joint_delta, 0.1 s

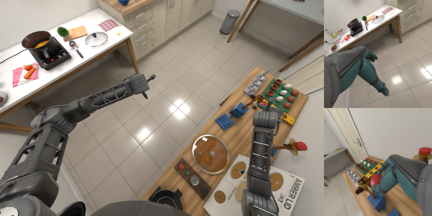R joints 4 26 7 105 -18 -73 113, 570 -529 279, 74 -10 -66, -13 -99 0, 25, tips 14 19 124, 15 72 125, 7 45 63, -10 42 56. L joints 54 39 -66 104 33 -103 113, 552 206 257, 3 -13 -99, -52 -85 10, 96, tips 15 12 123, 21 -106 124, 4 -106 125, -13 -107 122. Torso joints 493. Base. Camera 218 10 853, 39 6 -92, 16 -99 0

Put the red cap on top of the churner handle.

R514508501502523500476485t502513498i502487498m500500500r500500501 B500500500
